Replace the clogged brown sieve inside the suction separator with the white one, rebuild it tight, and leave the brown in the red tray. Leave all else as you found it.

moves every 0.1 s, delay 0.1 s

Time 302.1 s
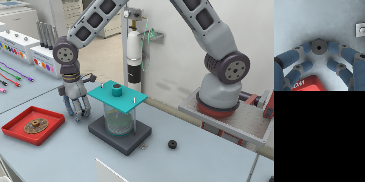C533 R445623409500600500567500426025t518480646i518520646m482520647r482480647e518503422

Rt500506498i500492497m500491497r500509497
Rt500511496i500484494m500484494r500516494
Rt500515494i500479491m500480491r500520491
R500499500i500480492m500486494r500513494
R500493500t500515494i500479492m500491496r500509496
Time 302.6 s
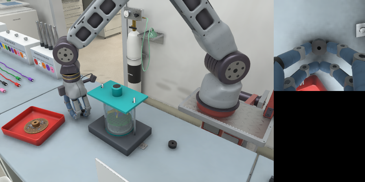C533 R445623409500600500567500425021t518482646i518518645m482506642r482494642e519503422

R500484500500501500500
R500468500500502500500
R500455499500503500500
R504446497500504500500
R509444495500505500500
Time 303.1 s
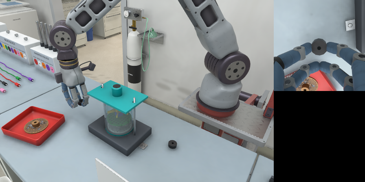C533 R446608408500600500564500423020t518482646i518518646m482506642r482494642e524499423

R516445490500505500500
R523450486500504500500
R532457481500504499500
R537464478500504499500
R536473478500504500500
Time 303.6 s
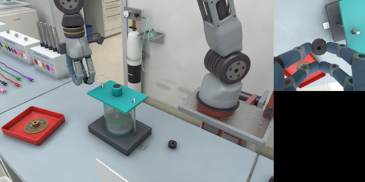C533 R458582401500600500558500418020t518482646i518518646m482506642r482494642e541488424

R531483481500503500500
R520495488500502499500
R510504493
R504506498500501499500
hold
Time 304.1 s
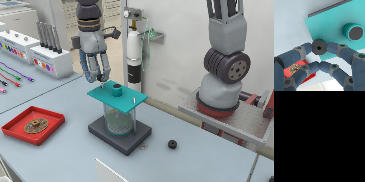C533 R469577394500600500554500416020t518482646i518518646m482506642r482494642e553484424

hold
hold
R500505500t500519492i500474488m500486493r500514493
R500509499t500520492i500472488m500485493r500515493
R500512499i500472487m500485492r500515492
R500511500t500515494i500478491m500489494r500511494
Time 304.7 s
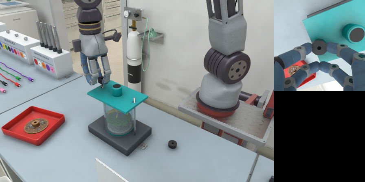C533 R470579394501600500554500416020t518482646i518518646m482505642r482495642e552484423

R500508500t500505498i500493498m500496498r500504498
Rt500500499i500501500m500501500r500499500
Ri500501500
Rt500500499i500501500m500501500r500499500
Rt500499500i500501500
Rt500498500i500503500m500502500r500498500
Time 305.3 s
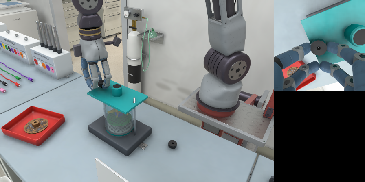C533 R469582394501600500554500416024t518480646i518520646m482508642r482493642e551485423

Rt500495500i500506500m500509501r500491501
Rt500494501m500513503r500487503
Rt500497500i500503500m500513503r500487503
Rt500500501m500509503r500490503
R502500501m500506502
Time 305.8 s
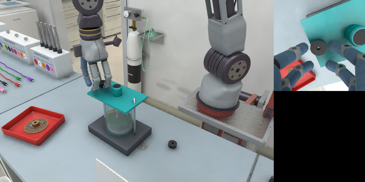C533 R470582394500600500554500416035t518474646i518525646m482520645r482480645e551485423

R504500503m500500501r500500501
R507499504t500503500i500496500m500496500r500504500
R508500505t500505500m500495500
R507500505t500505500m500495500r500505500
R505500503t500505500i500496501m500495500r500504500
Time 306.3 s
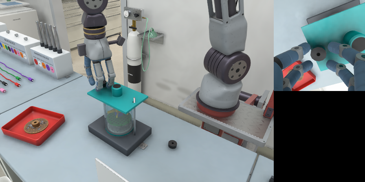C533 R472582396500600500554500416028t518478647i518522646m482520646r482480646e554484424

Rt500505500m500495500r500504500
R501500501t500505500i500496500m500495500r500504500
Rt500505500i500495500m500495500r500504500
R500500500t500505500i500494500m500495500r500504500
Rt500505500i500495500m500495500r500504500
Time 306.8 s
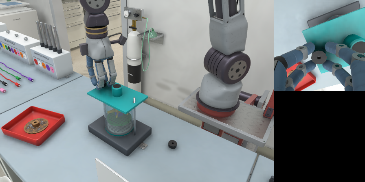C533 R473582397500600500554500416015t518486647i518517647m482512647r482486646e555483425

Rt500505500i500495500m500495500r500504500
Rt500501500i500494500m500495500r500504500
Rm500495500r500505500
R500500500500503500500i500494500m500499500r500505500
R500500500500522501500i500499500r500505500
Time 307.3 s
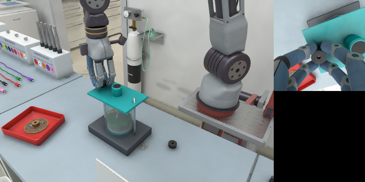C533 R473582396500600500554500416005t518489647i518510647m482507647r482491647e555483424

R500500500500542501500t500506498i500493497m500492497r500507497
R500500500500553500500t500515493i500482490m500479489r500517491
R500501500500555500500t500523488i500472483m500469481r500526483
R500500500500555500500t500521488i500471481m500468479r500529480
R500499500500555501500t500515492i500477486m500472483r500526484
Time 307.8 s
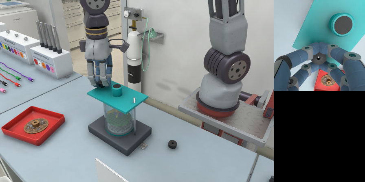C533 R473583396500600500477500403000t519497644i518502644m482505646r482495646e555483424

R501499500500555501500t499511494i500482489m500477487r500521488
R501499500500555500500
R501499500499555500500t499513493i500479487m500475485r500523486
R501499500500555500500t499515491i500476485m500472482r500526484
R501499500500555500500t499516491i500475484m500471481r500527483
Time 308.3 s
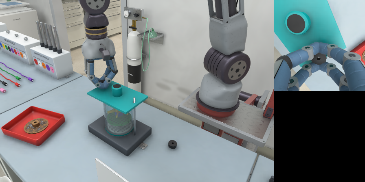C533 R473583397500600500406500466000t519496644i518502644m482503646r482496645e555483425

R501499499500555500500
R501499499500555501500
R501499499500555501500
R501499499500555501500t499517490
R500499499500555500500m500470480
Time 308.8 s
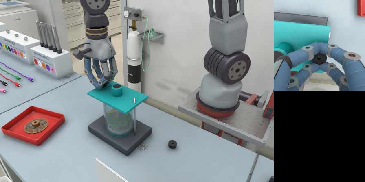C533 R473583397500600500420500560000t519497644i518502644m482503646r482497645e555483425

R500499498500555500500i500474483
R500499498500555501500
R500499499500555501500
R500499499499555501500
R500499499499555501500
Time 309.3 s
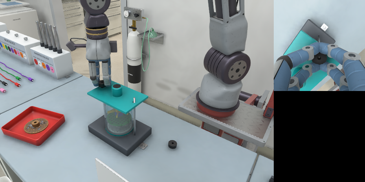C533 R473583397500600500507500600000t519497644i518503644m482503646r482497644e555483425

R500499498500555500500t499516491i500474483m500470480
R500499498500555500500t499510494i500482489m500479486r500518489
R500499499500551500500t499497500i500499498m500497496r500501498
R500499499500532501500t499489502i500511502m500510500r500489502
R499498499500509500500t499487503i500515503m500513502r500487503
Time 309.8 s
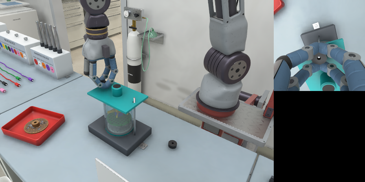C533 R473583397500600500585500553000t519495644i518503644m482504645r482497644e555483425

R499498499500479500500t499488503i500515503m500514502r500486503
R500500499500456500500t500494501i500511502m500508501
R501500500500444500500t500499500i500503500m500502500r500498500
R500500500500442499500t500502500i500499500m500499500
R500500500500442499500i500497500
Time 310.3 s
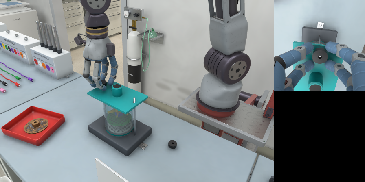C533 R473582397500600500541500591020t518483647i518518647m482517647r482483647e555483424

R500500500500443500500
R500500500500443500500r500501500
R500500500500442499500
R500500500500442499500
R500500500500442500500
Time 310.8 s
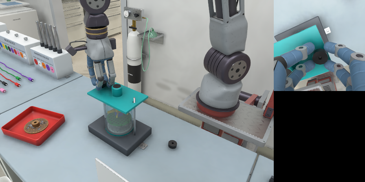C533 R473582397500600500442500581015t518485647i518516647m482516647r482484647e555483424

R500500500500442500500
R500500500500442499500
R500500500500443499500
R500500500500443499500
R500500500500442500500
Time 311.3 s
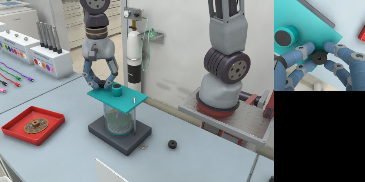C533 R473582397500600500400500491015t518485647i518516647m482516647r482484647e555483424

R500500500500442500500
R500500500500442499500
R500500500500442499500
R500500500500443500500
R500500500500443500500
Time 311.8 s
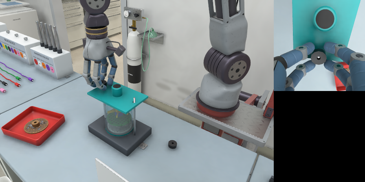C533 R473582397500600500458500409015t518485647i518516647m482516647r482484647e555483424

R500500500500442499500
R500500500500442499500
R500500500500442500500
R500500500500442500500
R500500500500442500500
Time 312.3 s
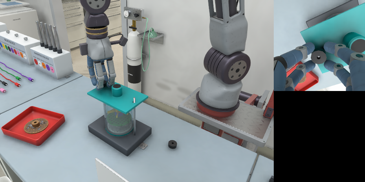C533 R473582397500600500558500418015t518485647i518516647m482516647r482484647e555483425

R500500500500443500500
R500500500500443499500
R500500500500446499500t500502500i500497500m500498500r500502500
R500500500500462500500t500505500i500494500m500495500r500506500
R500500500500480500500t500505500
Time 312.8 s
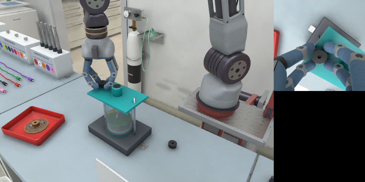C533 R473582397501600500600500504013t518486647i518515647m482515647r482485647e555483425

R500500500500492500500t500506500i500494500m500495500r500506500
Rt500501500m500495500r500506500
Ri500499499m500495500r500506500
Rm500495500
R500500500500504500500t500507497i500490496m500494497r500507496
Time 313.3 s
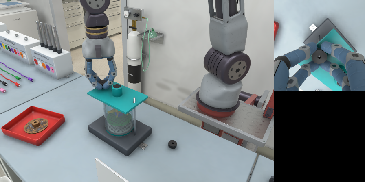C533 R473582397500600500599500515006t518489647i518511647m482508647r482493648e555483425

R500500500500524500500t500514494i500480491m500484491r500517490
R500500500500545500500t500518491i500474487m500478487r500523486
R500500500500555501500r500521488
R499499500500557501500m500480489
R500499500500558500500t499515492i500476486m500477487r500523486
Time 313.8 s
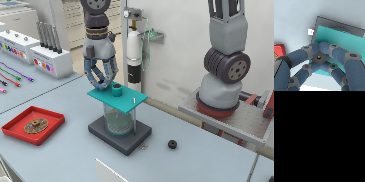C533 R473583397500600500589500453000t519494645i518505646m482506645r482496646e555483425

R500499500500558500500t499517491i500474484m500474485r500526484
R500499500500558500500t499519489i500471481m500472482r500529481
R500499500500558500500i500473482m500471482
R500499500500558500500
R500499500500557500500
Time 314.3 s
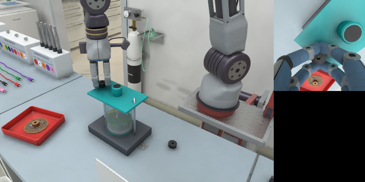C533 R473583396500600500504500400000t519498644i518503645m482505645r482496646e555483425

R500499500500557500500m500472482
R501499500500558500500
R501499500500558500500
R501499500500558500500
R501499500500558500500
